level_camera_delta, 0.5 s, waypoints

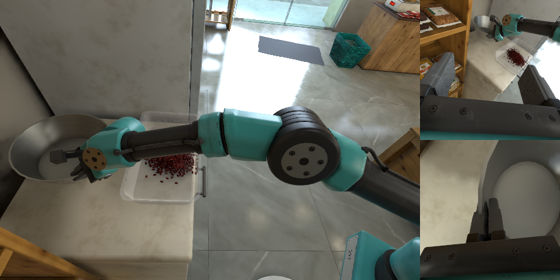R -295 529 301, -70 69 -16, -56 -40 73, 3. L -9 273 -127, -61 16 78, 78 -8 62, 94. Camera 656, 8 76 65, 99 -10 0

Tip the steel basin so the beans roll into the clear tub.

R491548478512498496497 L500500500
